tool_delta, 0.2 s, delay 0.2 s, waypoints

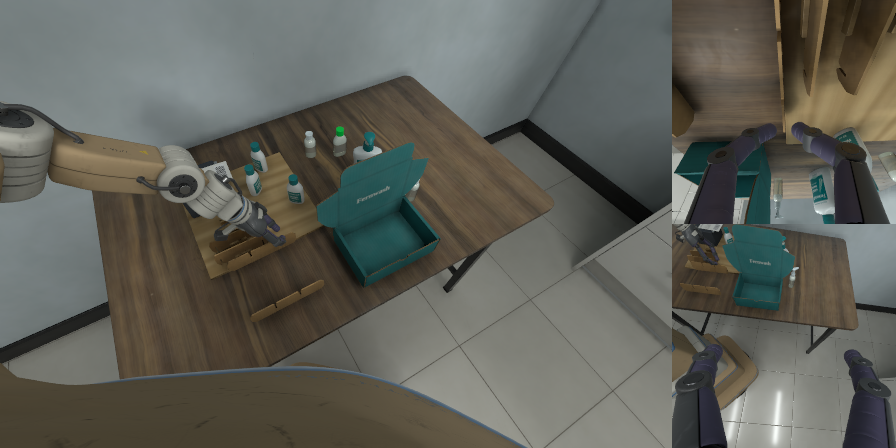R 433 317 104, -33 73 60, 85 -6 53, 126, tips 0 -74 146, 0 74 147. L -144 655 394, 35 91 21, -50 0 87, 15, tips 0 16 146, 0 -16 147. Base. Head 12 57. Camera 731, 0 84 54, 100 0 0

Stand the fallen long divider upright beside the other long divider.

R500500500500500500500 L500500500500498500499i500500500 B500500500
